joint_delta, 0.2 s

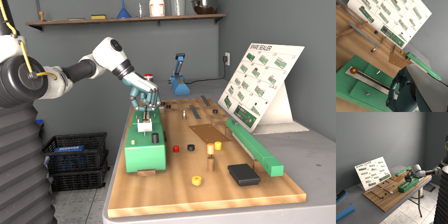R joints -13 17 111 -19 -88 72, 316 -400 77, -4 0 -100, 37 -93 -1, 0, tips 17 37 106, 19 53 108, 7 45 63, -10 43 56, -22 41 51. Torso joints 397. Base. Camera -435 -810 315, 88 39 -27, 40 -92 -5

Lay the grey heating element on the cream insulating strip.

R500498495496504501500t501506497i501494497m500500500r500499500l501499500 B500500500
